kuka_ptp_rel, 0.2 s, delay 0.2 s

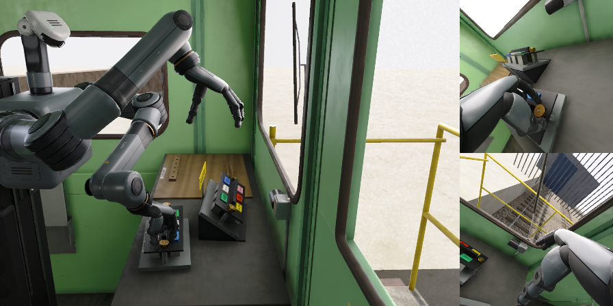R joints 80 65 -35 95 -108 99 -139, 562 -151 413, 0 0 -100, 100 0 0, 96, tips 17 -13 122, 29 106 123, 6 107 125, -18 107 121. L joints 100 -5 -92 79 87 -105 165, 427 -177 82, 0 1 -100, -47 -88 -1, 17, tips 17 -23 123, 26 -69 125, 6 -44 73, -13 -40 66. Torso joints 671. Base. Camera 655 -1095 639, -5 95 -31, 100 6 1

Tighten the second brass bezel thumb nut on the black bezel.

L: PTP_REL {A1 0.74, A2 2.58, A3 -1.51, A4 5.54, A5 -4.35, A6 3.25, A7 -6.03}
L: GRIP(10.0)
L: SET_thumb({thumb_x -0.5, thumb_y -4.1, thumb_z -1.4})
L: SET_index({index_x -0.9, index_y 4.7, index_z -1.9})
